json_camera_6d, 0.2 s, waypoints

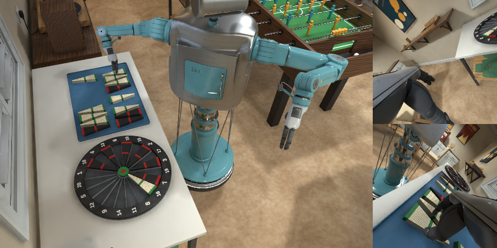R -430 -333 1764, -3 67 74, 36 70 -62, 22, tips 15 21 125, 15 73 125, 7 44 74. L 391 45 1154, -3 67 74, 32 -70 64, 96, tips 15 12 123, 21 -106 124, 4 -106 125. Base. Camera 1149, 3 -67 -74
{"right": {"position": [-0.430, -0.333, 1.764], "rotation": [0.932, -0.251, 0.261, 0.361, 0.699, -0.618], "gripper": 0.022, "thumb": [0.015, 0.021, 0.125], "index": [0.015, 0.073, 0.125], "middle": [0.007, 0.044, 0.074]}, "left": {"position": [0.391, 0.045, 1.154], "rotation": [-0.946, -0.258, 0.196, 0.323, -0.699, 0.638], "gripper": 0.096, "thumb": [0.015, 0.012, 0.123], "index": [0.021, -0.106, 0.124], "middle": [0.004, -0.106, 0.125]}, "base": [0.000, 0.000, 0.000]}

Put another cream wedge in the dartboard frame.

{"right": {"position": [-0.429, -0.328, 1.772], "rotation": [0.932, -0.251, 0.260, 0.361, 0.699, -0.618], "gripper": 0.021, "thumb": [0.015, 0.021, 0.125], "index": [0.015, 0.072, 0.125], "middle": [0.006, 0.044, 0.075]}, "left": {"position": [0.391, 0.045, 1.154], "rotation": [-0.946, -0.259, 0.196, 0.323, -0.699, 0.638], "gripper": 0.096, "thumb": [0.015, 0.012, 0.123], "index": [0.021, -0.106, 0.124], "middle": [0.004, -0.106, 0.125]}, "base": [0.000, 0.000, 0.000]}
